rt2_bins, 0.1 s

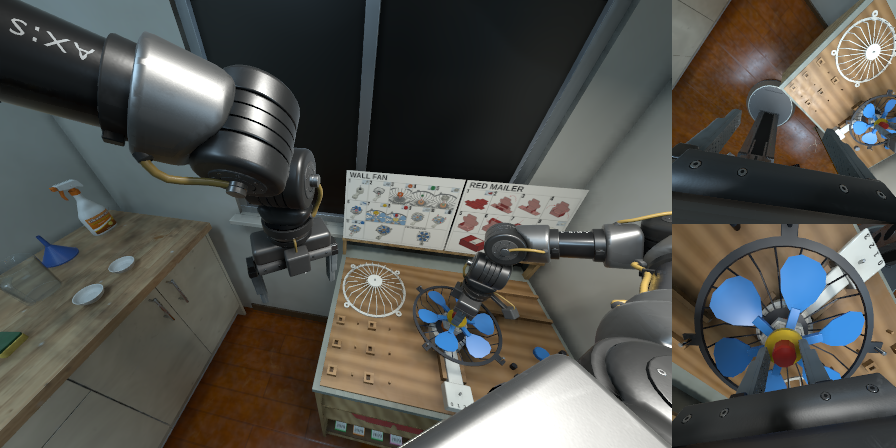R 317 -503 1003, 0 0 -100, -47 88 0, 40. L 382 -61 1302, 0 0 -100, 0 -100 0, 110. Base. Head -22 39. Camera 130 -32 1637, 72 -29 -63, -37 -93 0

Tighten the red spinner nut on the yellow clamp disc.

0 128 128 128 128 128 128 179 128 128 128 128 128 128 0 128 128 128 128 128
